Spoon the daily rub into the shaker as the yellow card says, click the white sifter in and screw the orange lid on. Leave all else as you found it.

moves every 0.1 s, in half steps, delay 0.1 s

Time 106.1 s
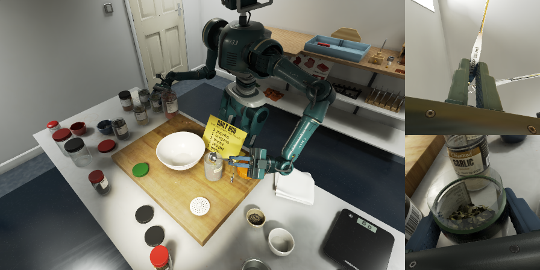C542 R418685535455534417412500548073e506678619 L519648379405469493483568428010e605610424

L502500511471518528500e429542480
L500498507484510516500
L499496502495504507500
hold
hold
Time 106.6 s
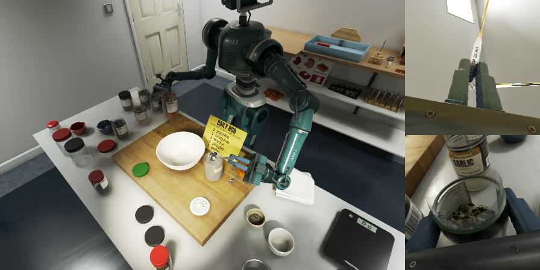C542 R418685535455534417412500548073e506678619 L519647380412454511465550421010e590616419

hold
hold
hold
hold
hold
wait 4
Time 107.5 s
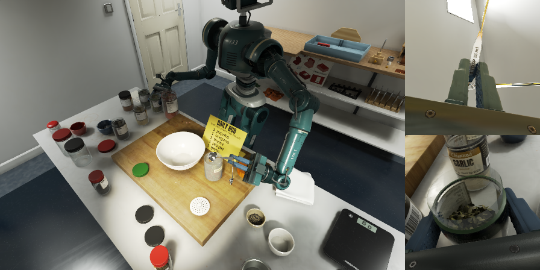C542 R418685535455534417412500547073e506678619 L519647380412454511465550421010e590616418

R500504500500500500516 L499500497510494492500
L499500494521486483500
L498500492536478472500
R500496500 L498502489549470461500
R500492500 L501504488555466455500
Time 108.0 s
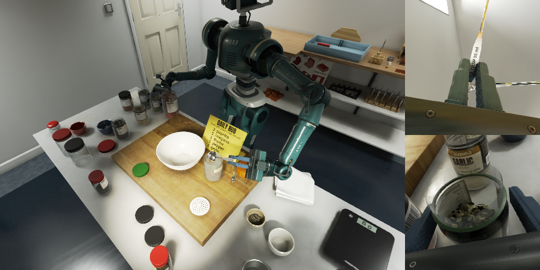C542 R418686535455534417412500547089e506678619 L518648379406468491484569429010e600611421

R502488504 L501506491559466453500
R502472511 L503506492559466453500
R505454518 L506506492557466456500
R506450519500498500500 L509506494547470464500
R504458515500496500500e494496513 L504504505533482474500e527542528
